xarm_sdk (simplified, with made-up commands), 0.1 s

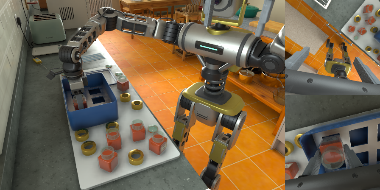R 515 -337 112, 0 0 -100, -44 -90 0, 53. L 370 163 480, 0 0 -100, 0 -100 0, 110. Base. Camera 878 343 615, -62 -56 -54, -67 74 -1
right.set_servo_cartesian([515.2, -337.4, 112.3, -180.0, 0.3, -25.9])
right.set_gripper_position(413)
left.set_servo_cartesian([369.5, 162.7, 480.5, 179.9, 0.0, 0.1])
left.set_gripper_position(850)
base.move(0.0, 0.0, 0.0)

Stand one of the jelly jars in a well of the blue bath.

right.set_servo_cartesian([514.4, -337.1, 111.5, -180.0, 0.2, -25.8])
right.set_gripper_position(335)
left.set_servo_cartesian([369.3, 162.9, 480.5, 179.9, 0.0, 0.1])
